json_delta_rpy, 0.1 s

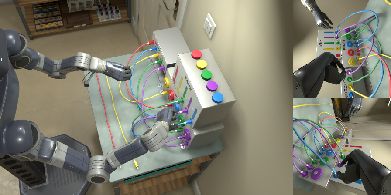R 658 -233 1119, 71 -4 -70, 6 100 0, 9, tips 15 29 124, 15 64 125, 6 43 73, -10 40 66, -21 39 59. L 545 90 1072, 73 31 -61, -51 85 -17, 0, tips 16 -42 121, 17 -53 122, 6 -43 72, -10 -40 64, -21 -39 58. Base. Camera 331 -653 2194, 20 46 -87, 95 -30 6

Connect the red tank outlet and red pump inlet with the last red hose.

{"right": {"position": {"x": -23.0, "y": 0.3, "z": 3.3}, "rotation": {"roll": 0.0, "pitch": -0.5, "yaw": -2.5}, "grip": 0.09}, "left": {"position": {"x": -6.1, "y": 8.7, "z": -4.1}, "rotation": {"roll": -1.2, "pitch": -0.2, "yaw": 2.8}, "grip": 0.07}}
